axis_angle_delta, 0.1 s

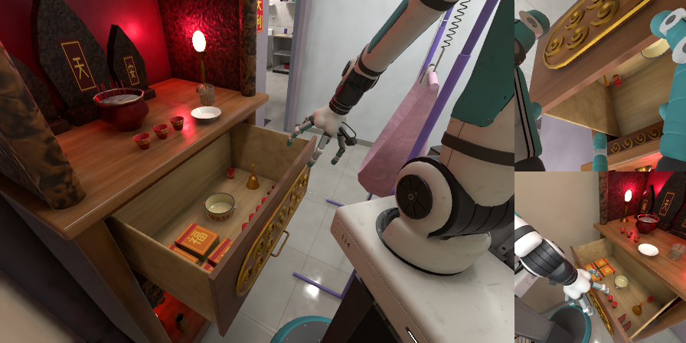R 55 -403 375, 21 -26 -94, 65 -69 33, 143, tips 0 -80 146, 76 -24 147, 47 65 147, -46 64 147, -75 -25 147. Camera 418 170 768, -23 -76 -61, -96 28 2

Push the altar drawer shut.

position: -3.4 2.9 -2.3; rotation: 0.63 0.20 0.75 2.3; gripper: 14.3; thumb: 0.0 0.1 0.0; index: 0.0 -0.1 0.0; middle: 0.0 0.0 0.0; ring: 0.0 0.0 0.0; little: 0.0 0.0 0.0
